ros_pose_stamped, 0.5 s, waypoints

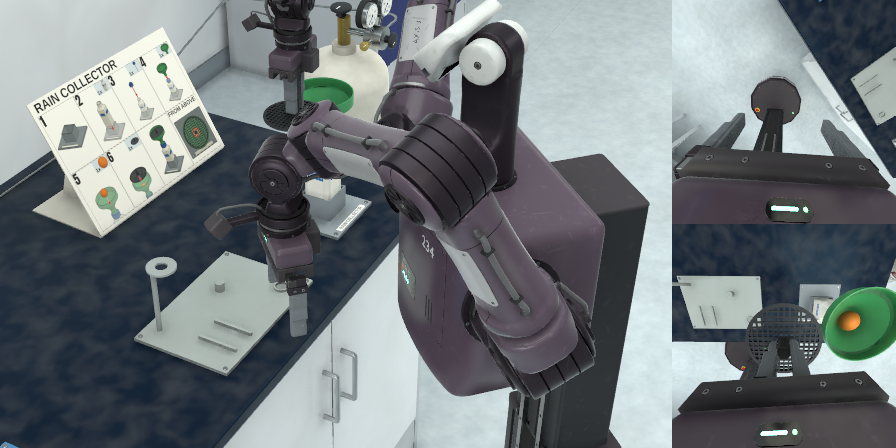R 125 -679 326, 0 1 -100, -64 -76 -1, 17. L 302 -60 380, 0 0 -100, 0 -100 0, 110. Base. Camera 572 1089 1319, -23 -79 -57, -96 29 -1
right_pose: {position: {x: 0.1255, y: -0.6790, z: 0.3261}, orientation: {x: -0.939, y: 0.343, z: -0.001, w: 0.004}}
right_gripper: {position: 0.0168}
left_pose: {position: {x: 0.3015, y: -0.0600, z: 0.3795}, orientation: {x: -1.000, y: 0.001, z: 0.001, w: 0.001}}
left_gripper: {position: 0.1100}
base: {forward: 0.0000, left: 0.0000, turn_left: 0.000}

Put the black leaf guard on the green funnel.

right_pose: {position: {x: 0.0569, y: -0.7670, z: 0.3296}, orientation: {x: -0.939, y: 0.343, z: -0.001, w: 0.000}}
right_gripper: {position: 0.0109}
left_pose: {position: {x: 0.3015, y: -0.0607, z: 0.3795}, orientation: {x: -1.000, y: 0.001, z: 0.001, w: 0.002}}
base: {forward: 0.0000, left: 0.0001, turn_left: 0.000}
